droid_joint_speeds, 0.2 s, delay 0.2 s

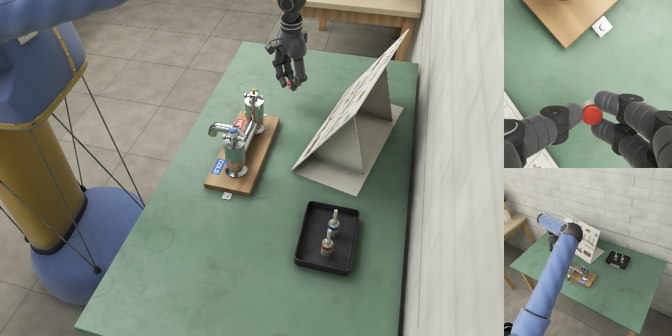R joints 111 1 -118 78 -67 25 37, 847 135 107, 2 1 -100, -64 77 -1, 8, tips 0 -16 175, 15 15 178, -15 14 178. Torso joints 649. Base. Camera 977 -978 894, -16 68 -72, 98 20 -3

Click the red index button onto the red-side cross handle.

[0.23, 0.35, 0.08, 0.49, -0.07, 0.01, 0.10, 1.00, 0.000, 0.000, 0.000, 0.000, 0.000, 0.000, 0.000, -0.005, 0.002, -0.005, 0.000, 0.000, 0.00]
